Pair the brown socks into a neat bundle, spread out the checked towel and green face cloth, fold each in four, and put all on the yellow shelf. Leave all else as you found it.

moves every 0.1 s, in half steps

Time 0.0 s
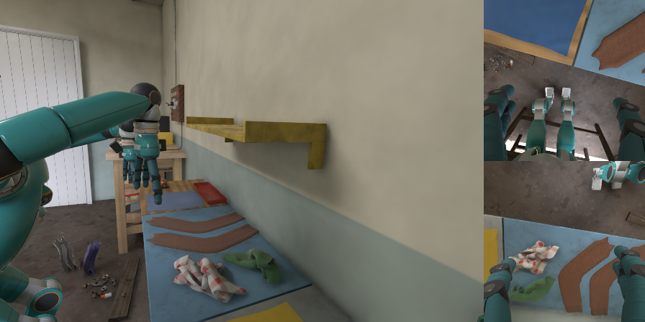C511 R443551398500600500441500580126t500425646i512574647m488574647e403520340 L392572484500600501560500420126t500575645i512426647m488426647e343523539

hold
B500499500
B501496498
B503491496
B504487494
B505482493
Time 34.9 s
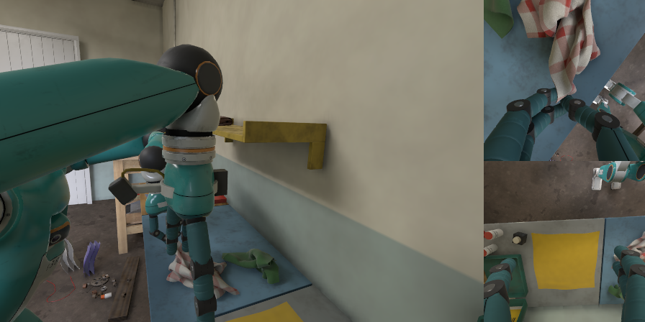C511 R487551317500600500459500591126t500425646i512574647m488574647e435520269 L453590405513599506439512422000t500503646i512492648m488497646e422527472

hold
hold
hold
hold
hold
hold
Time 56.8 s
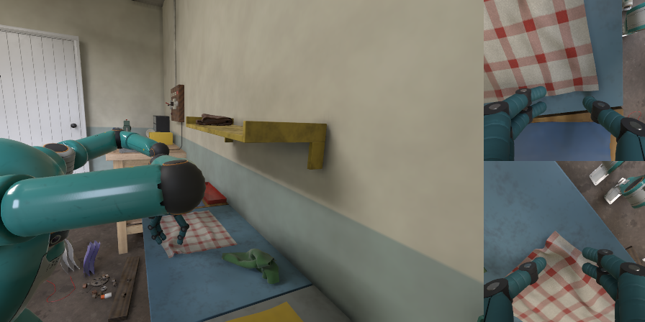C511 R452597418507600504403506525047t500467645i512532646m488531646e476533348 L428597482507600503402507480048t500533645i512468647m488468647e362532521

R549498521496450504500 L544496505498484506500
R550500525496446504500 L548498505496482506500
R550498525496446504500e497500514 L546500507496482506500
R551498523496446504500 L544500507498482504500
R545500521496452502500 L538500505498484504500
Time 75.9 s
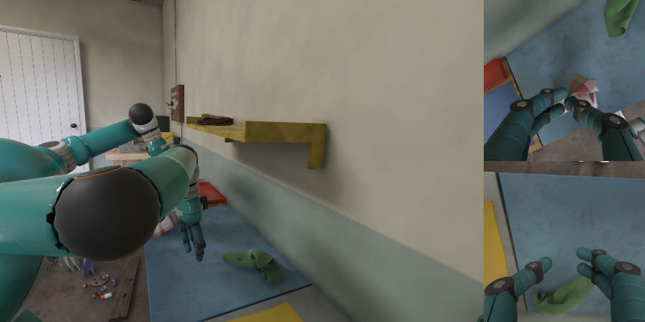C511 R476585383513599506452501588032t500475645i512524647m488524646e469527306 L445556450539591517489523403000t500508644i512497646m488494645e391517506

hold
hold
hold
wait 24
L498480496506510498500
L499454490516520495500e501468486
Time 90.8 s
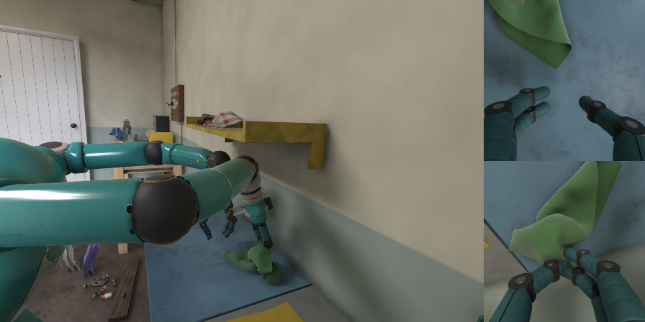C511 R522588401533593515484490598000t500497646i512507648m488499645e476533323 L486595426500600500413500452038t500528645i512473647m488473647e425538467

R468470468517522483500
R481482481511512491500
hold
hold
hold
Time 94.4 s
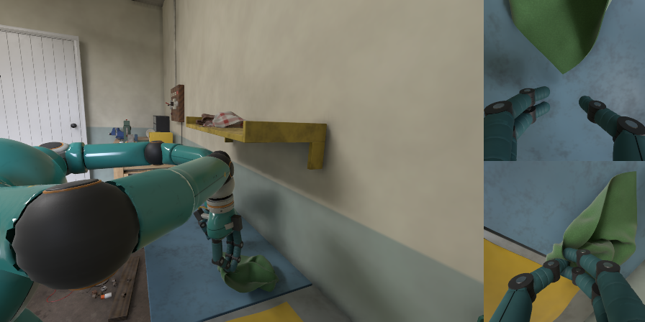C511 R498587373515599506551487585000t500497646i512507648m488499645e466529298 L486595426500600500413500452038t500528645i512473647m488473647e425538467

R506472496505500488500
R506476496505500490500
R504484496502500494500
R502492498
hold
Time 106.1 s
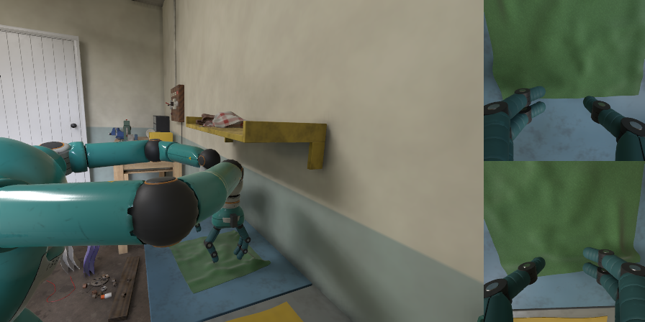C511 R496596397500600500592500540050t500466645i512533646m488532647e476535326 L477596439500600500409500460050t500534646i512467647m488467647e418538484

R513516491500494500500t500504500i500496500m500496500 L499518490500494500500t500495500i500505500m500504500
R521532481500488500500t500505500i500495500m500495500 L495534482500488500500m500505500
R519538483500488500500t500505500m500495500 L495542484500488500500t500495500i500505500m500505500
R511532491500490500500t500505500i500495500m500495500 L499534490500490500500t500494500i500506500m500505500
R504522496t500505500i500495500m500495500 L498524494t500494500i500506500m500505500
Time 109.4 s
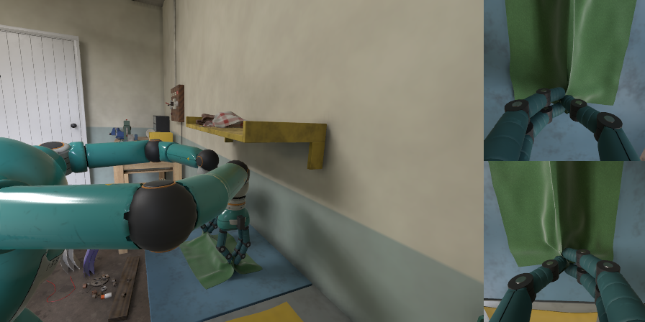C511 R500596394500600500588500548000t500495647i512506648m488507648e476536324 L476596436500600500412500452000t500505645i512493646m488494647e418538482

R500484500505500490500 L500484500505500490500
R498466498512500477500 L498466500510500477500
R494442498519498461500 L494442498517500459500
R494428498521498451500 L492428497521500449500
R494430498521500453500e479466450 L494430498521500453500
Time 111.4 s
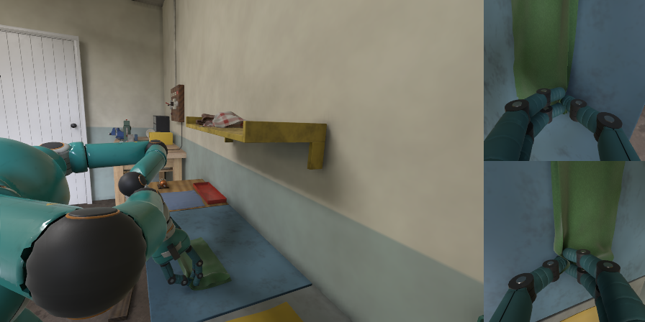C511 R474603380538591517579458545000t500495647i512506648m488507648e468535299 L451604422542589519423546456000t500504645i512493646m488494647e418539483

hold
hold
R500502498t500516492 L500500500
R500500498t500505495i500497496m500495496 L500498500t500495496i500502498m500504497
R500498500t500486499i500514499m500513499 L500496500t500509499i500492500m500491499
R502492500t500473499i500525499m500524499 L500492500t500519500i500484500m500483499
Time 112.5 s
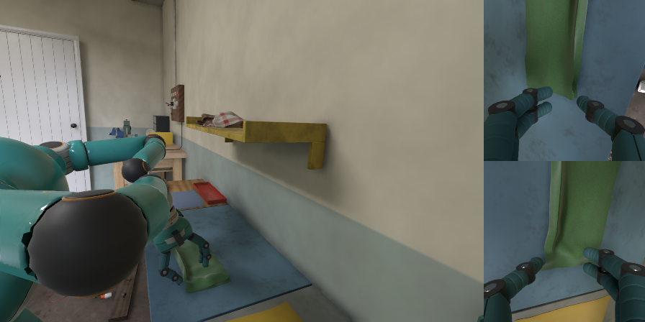C511 R474596383534593516573463557052t500463646i512533647m488533647e468532300 L448595426536592516421540453032t500525645i512476647m488476647e414534488

R503486542477450508500t500503500 L474466558489492519500
R503494546475444510500 L472472564489492521500
R503494544477442510500 L472472564489492521500
R503494542477442508500 L472472562489492521500
R503496542479442509500e516494559 L470470558491492517500e468494524
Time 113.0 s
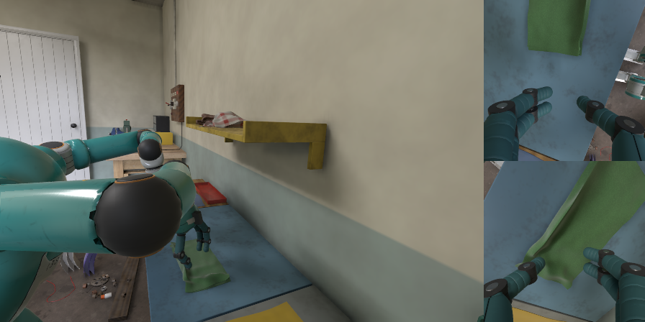C511 R475594394518598509535485592050t500466646i512533647m488533647e473531314 L440587443517598508419519444032t500525645i512476647m488476647e399530504

R503500540481442509500 L466468552495492508500e443478536
R504502534485440509500 L463468544498494500500e439472536
R502504530489438509500 L461468537500496494500e440472530
R502504530489438509500 L462468535503496492500
R502504530489440509500 L464466536503496492500
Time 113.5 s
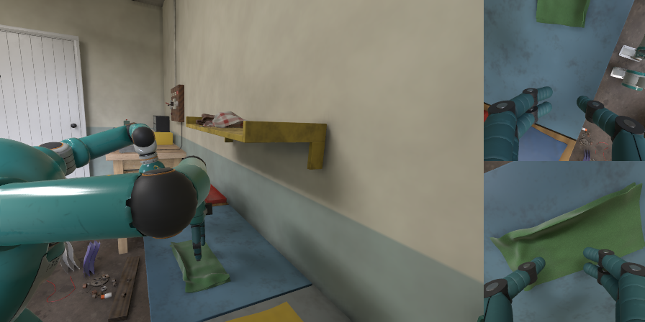C511 R475595403505600503481498598050t500466646i512533647m488533647e476532326 L430579454520598508423521440032t500525645i512476647m488476647e383524513

R502506530491442509500 L464468534503496492500
R500504524494454506500 L472476526502496494500
R501504516496468504500 L481484517502498496500
R501502508498484502500 L491492507
hold
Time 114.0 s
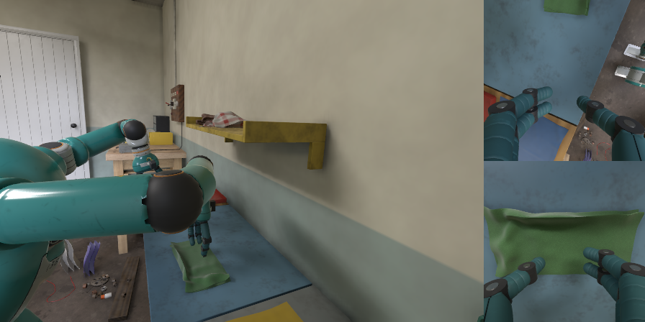C511 R475596408500600500452500588050t500466646i512533647m488533647e477534334 L425574459524597510425525439032t500525645i512476647m488476647e373522516

L500500500
hold
R500502500
R496510500500504500500
R492522497500506500500
R488532497500508500500e500506500
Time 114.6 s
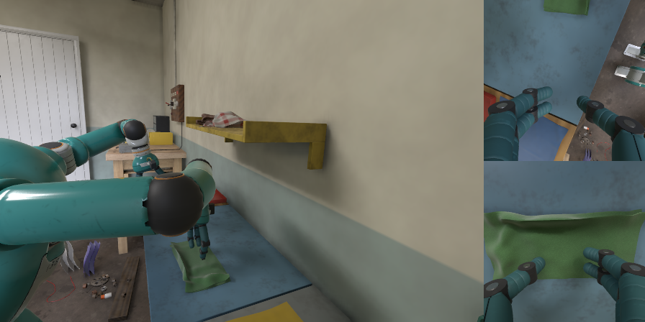C511 R474599408500600500454500589050t500466646i512533647m488533647e477535334 L425574459523597510425525439032t500525645i512476647m488476647e373522516

R490534499500508500500
R494526500
R498518500
R500506500
hold
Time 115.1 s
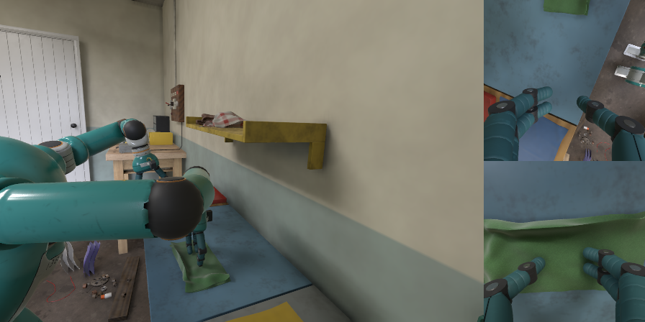C511 R473604408500600500457500590050t500466646i512532646m488533646e477537334 L425574459523597510425525439032t500525645i512476647m488476647e373521516

hold
R502504500t500504500i500496500m500496500
R500506500t500505500m500495500
Rt500505500i500495500
Rt500505500i500496500m500495500
Rt500505500i500496500m500495500
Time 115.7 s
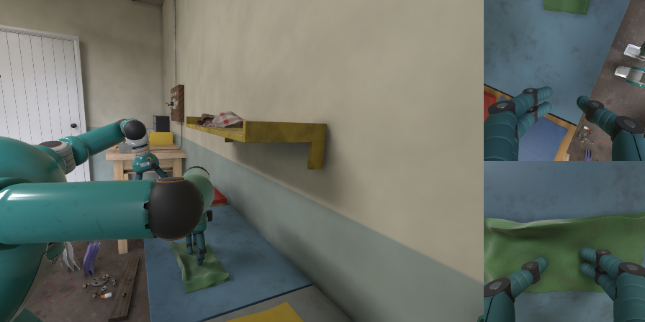C511 R473604408500600500457500590041t500470646i512529646m488529646e477537334 L425574459523597510425525439032t500525645i512476647m488476647e372521516

Rt500505500i500496500
R502506498t500505500i500496500m500495500
Rt500505500i500496500m500496500
Rt500505500i500496500m500496500
Rt500505500i500496500m500496500
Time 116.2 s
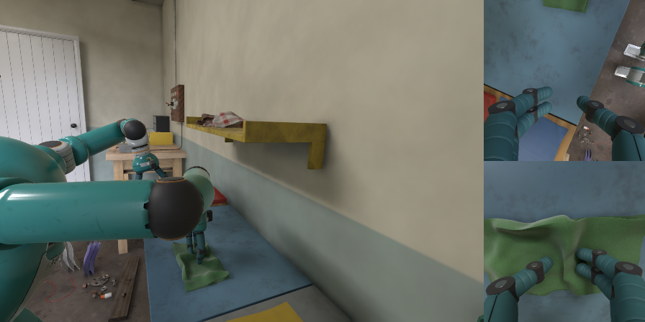C511 R473604408501600500457500590030t500477646i512524646m488523646e477537334 L425574459523597510425525439032t500525645i512476647m488476647e372521516

Rt500505500i500496501m500496501
Rt500505500i500496501m500496501
Rt500505500i500496500m500495500
R500506498t500505500i500495500m500494500
Rt500505500i500495500m500494500
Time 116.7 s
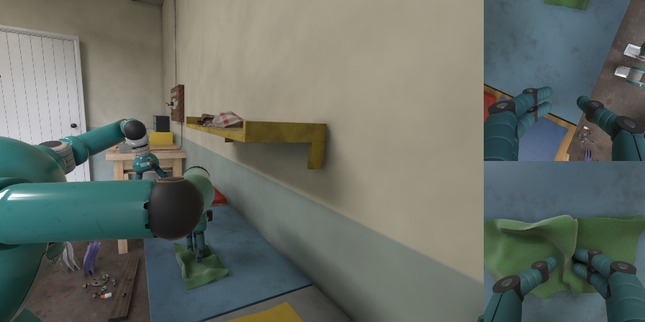C511 R473604408500600500457500590018t500483646i512518647m488517647e477537334 L425574459523597510425525439032t500525645i512476647m488476647e372521516

Rt500505500i500495500m500495500
Rt500505500i500495500m500495500
Rt500506500i500495500m500494500
Rt500506500i500495500m500494500
Rt500506500i500495500m500494500
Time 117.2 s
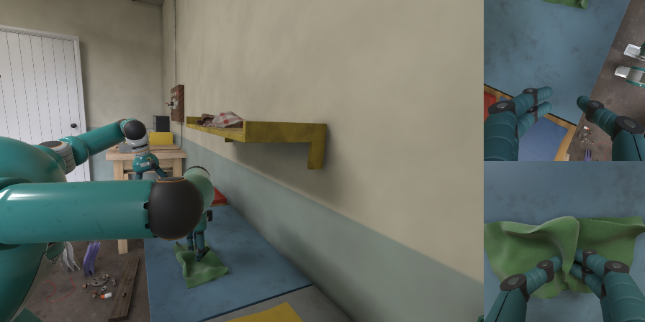C511 R473604408501600500457500590005t500490646i512512647m488511647e477537334 L425574459523597510425525439032t500525645i512476647m488476647e373521516

R500498498t500506500i500495500m500494500
R500488498t500506500i500495500m500494500
R500470500t500506499i500494499m500493499
R500458500t500503499i500493499m500492499
R500464500i500492499m500491498
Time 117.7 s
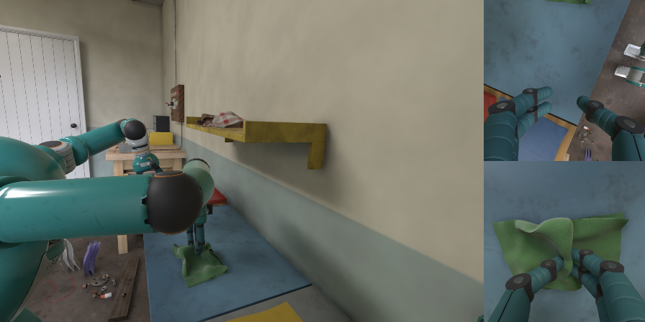C511 R473597408500600500457500590000t500492647i512509648m488508649e477534334 L425574459523597510425525439032t500525645i512476647m488476647e373521516

R500474500m500495498
R500486500i500491499
Rt500510496i500494497m500491496
Rt500515494i500491495m500487495
Rt500519491i500488493m500484493
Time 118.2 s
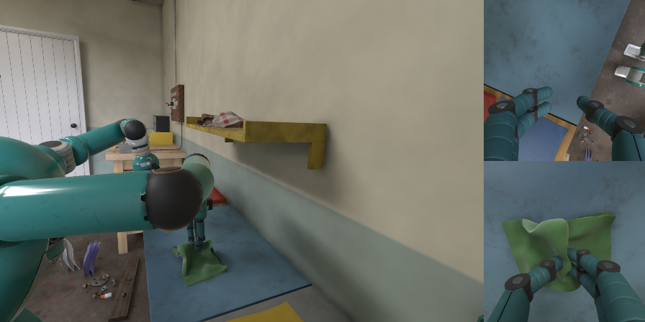C511 R473595408500600500457500590000t500491647i512507648m488507648e476533334 L425574459523597510425525439032t500525645i512476647m488476647e372521516

hold
hold
R500498500500502500500
R496486498502506494500
R490468495507512486500
R482446493514520477500
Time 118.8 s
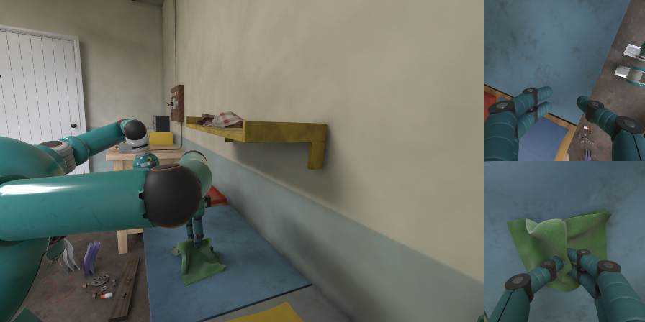C511 R472591407505600502461500592000t500491647i512506648m488507649e476531332 L425574459523597510425525439032t500525645i512476647m488476647e373521516

R479432491518528471500
R479430491520536473500e488450473
R481434491521540479500
R483438491523542484500
R482440493521540485500
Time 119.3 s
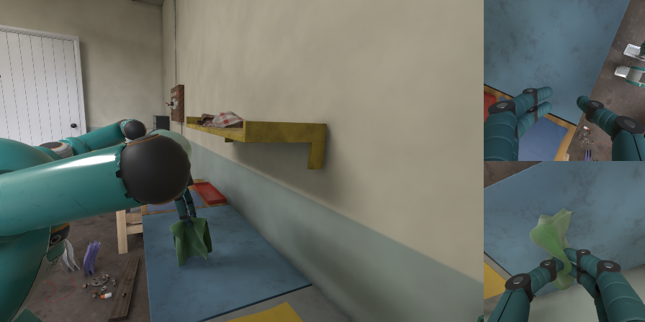C511 R468573405530594514492487599000t500492647i512506647m488507648e473519326 L425574459523597510425525439032t500525645i512476647m488476647e373522516

R486454495517532489500
R490470497513524493500
R496486498
hold
hold
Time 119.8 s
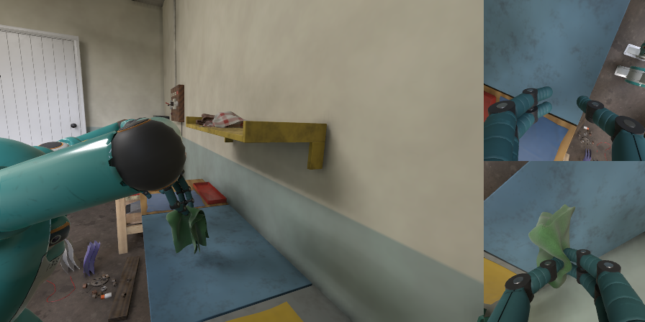C511 R466566404538591517509478597000t500492647i512506647m488507648e472515326 L425574459523597510425525439032t500525645i512476647m488476647e373522516

R500500500
hold
hold
hold
hold
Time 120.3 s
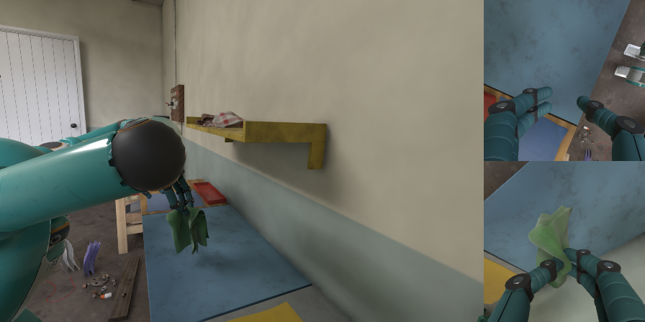C511 R466566404538591517509478597000t500492647i512506647m488507648e472515326 L425574459523597510425525439032t500525645i512476647m488476647e373522516

hold
hold
R498478496506508498500
R499450492514518497500
R497414486522530494500e480458475
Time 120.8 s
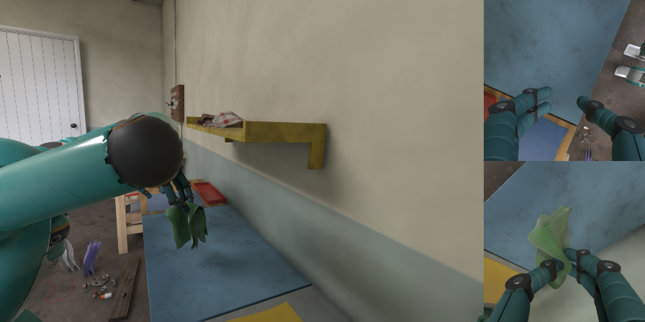C511 R465561403540589519514473595000t500492647i512506647m488507648e471513324 L425574459523597510425525439032t500525645i512476647m488476647e373522516

R497388482529538492500e472448472
R495376482533542490500e470446474
R495374482535544492500
R501374480535542492500
R505374478537542492500
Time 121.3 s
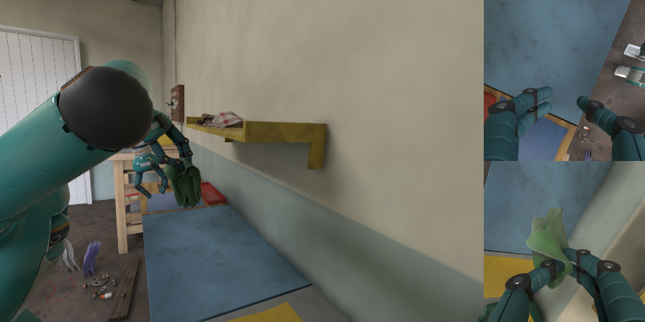C511 R465528399556579526544445572000t500492647i512506647m488507648e463500318 L425574459523597510425525439032t500525645i512476647m488476647e373521516

R512374477540540495500
R518374477540538495500e471466480
R527376480538534495500e473468486
R535382486532528494500e478474497
R551386493523518492500e485478509
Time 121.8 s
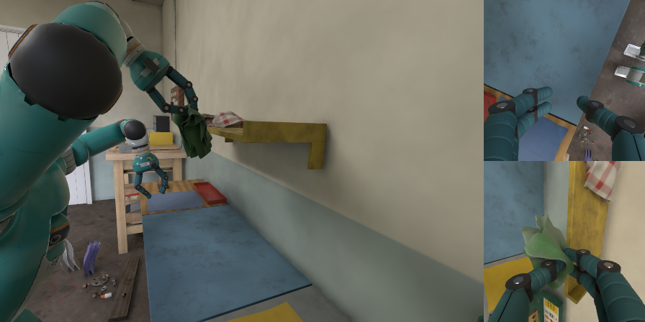C511 R471495393568566531558425531000t500492647i512506647m488507648e456492314 L425574459523597510425525439032t500525645i512476647m488476647e373522516

R566394502513508489500e491482517
R579410511507502488500e496486524
R589430518505500488500e502492528
R602460533505500488500e510502531
R611490546503500488500e518512535
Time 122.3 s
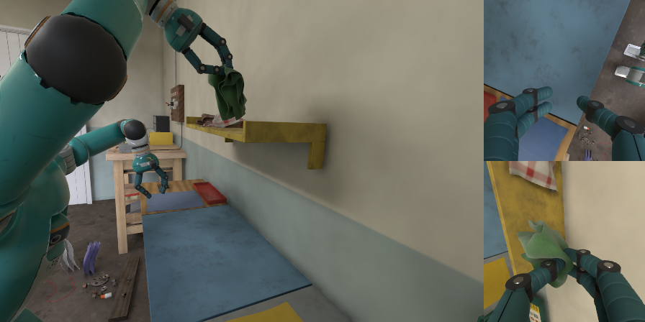C511 R493473397574558534553418522000t500492647i512506647m488506648e455488322 L425574459524597510425525439032t500525645i512476647m488476647e373521516

R617510552503500488500e523520540
R617516554503500490500e523522542
R605524549503500492500e521522542
R587530542503500492500e520524533
R554542526500498496500e519526513
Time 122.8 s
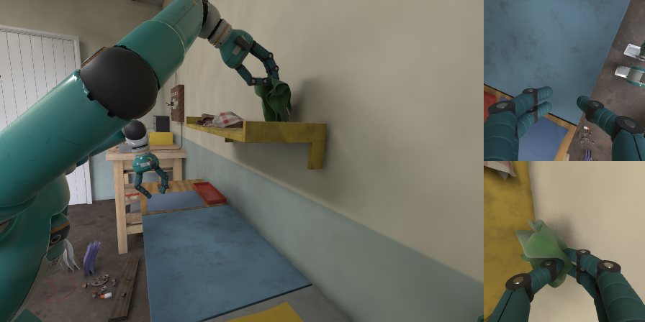C511 R522477409578552534548414520000t500492647i512506647m488506648e461493333 L425574459523597510425525439032t500525645i512476647m488476647e373521516

R519548509498498502500e515522493
R479550491497500508500e508516472
R447550476495500514500
R434550471493500520500
R434552471491500521500
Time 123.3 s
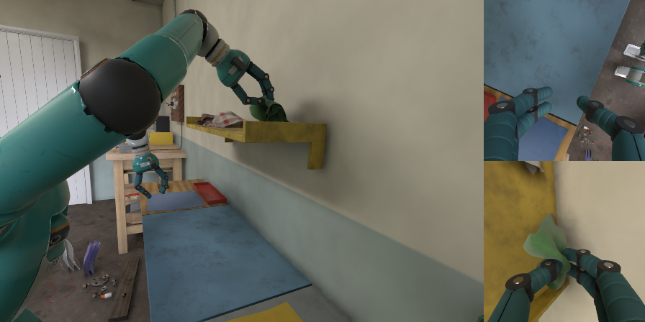C511 R515490406573560533555420523000t500492647i512506647m488506648e463497327 L425574459523597510425525439032t500525645i512476647m488476647e373522516

R440552472491500521500
R444550474491500521500
R449544477491500519500
R457538481493500516500e497502482
R469528488495500512500e497500486
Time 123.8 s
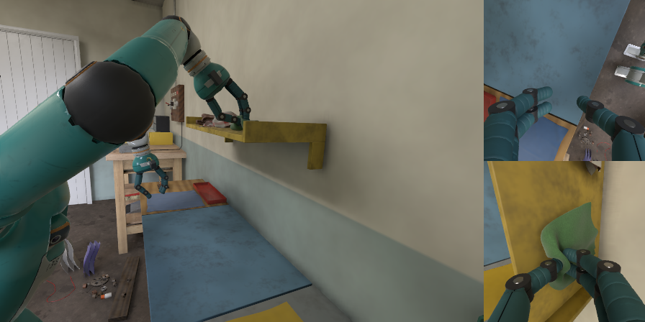C511 R501503400562573528567432529000t500492647i512506647m488506648e463499320 L425574459523597510425525439032t500525645i512476647m488476647e373522516

R481518491
R492510495498500504500
hold
hold
hold
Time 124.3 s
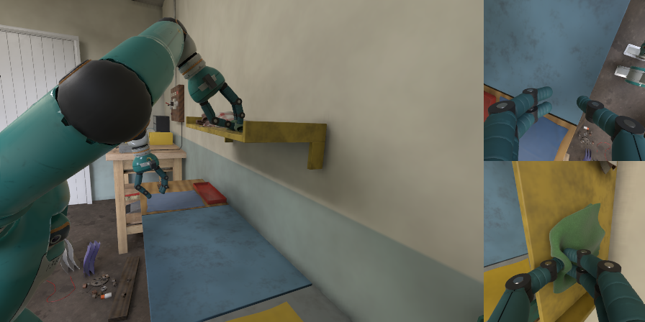C511 R498506399560575527569434530000t500492647i512507647m488506648e463499319 L425574459523597510425525439032t500525645i512476647m488476647e373521516

R502500502t500513493i500491495m500488494 Lt500502500i500498500m500498500
R502498502t500500497i500503498m500502497
R502498500t500484499i500517500m500516499 Li500498500
R500496500t500479499i500521500m500521499
R498492500t500479500i500520500m500521500
